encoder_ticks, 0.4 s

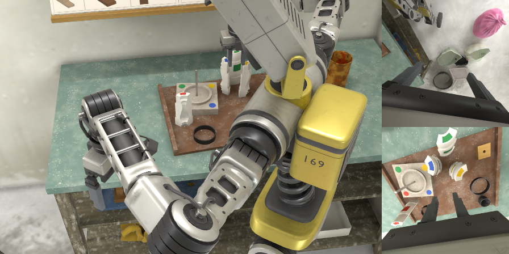R joints 94 86 -108 106 86 -76 -109, 360 -442 201, 0 0 -100, -78 -63 0, 35. L joints 20 117 3 127 125 -93 34, 270 343 433, 0 0 -100, 0 100 0, 110. Torso joints 483. Base. Camera -193 820 1216, 36 -62 -70, -87 -49 -2
3120,3030,820,3250,3032,1178,806,35,2280,3379,2078,3491,3469,988,2429,110,483,0,0,2048

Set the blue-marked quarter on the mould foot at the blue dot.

3099,3006,852,3196,3050,1170,1221,35,2280,3379,2079,3490,3469,988,2429,110,483,0,0,2048
